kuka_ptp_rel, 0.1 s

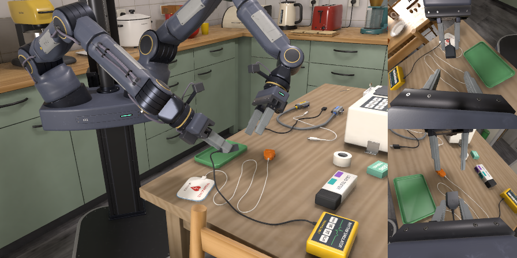R joints -36 80 -6 55 50 35 63, 544 303 83, 7 74 -67, 91 22 34, 32. L joints 35 40 -8 80 38 62 23, 514 401 104, 35 -59 -73, -92 -7 -38, 58. Torso joints 526. Camera 1335 79 474, -91 17 -38, 20 98 -5

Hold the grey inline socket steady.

R: PTP_REL {A1 0.83, A2 -1.06, A3 0.46, A4 1.61, A5 0.21, A6 -0.36, A7 -1.16}
R: GRIP(0.0)
L: PTP_REL {A1 0.37, A2 -0.74, A3 0.72, A4 0.53, A5 -1.13, A6 -0.89, A7 -5.01}
